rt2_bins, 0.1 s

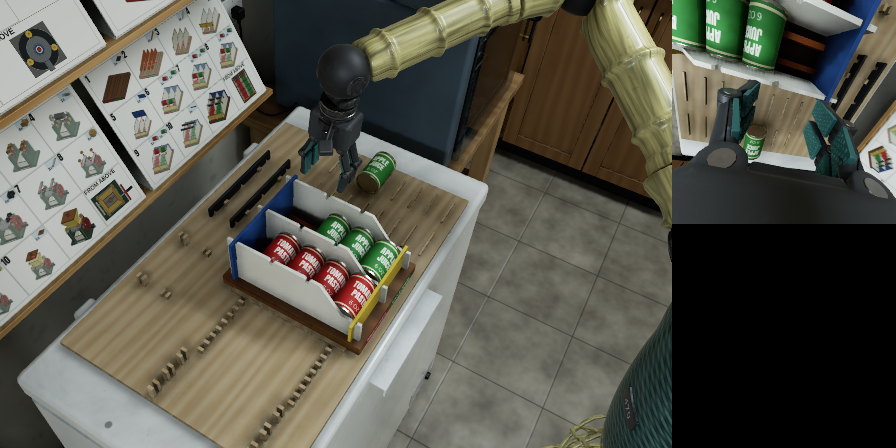R 706 -395 1029, 8 -3 -100, 92 -38 9, 67. Camera 600 485 1884, 6 -66 -75, -99 -14 4

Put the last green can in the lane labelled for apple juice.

0 119 113 122 128 130 126 102
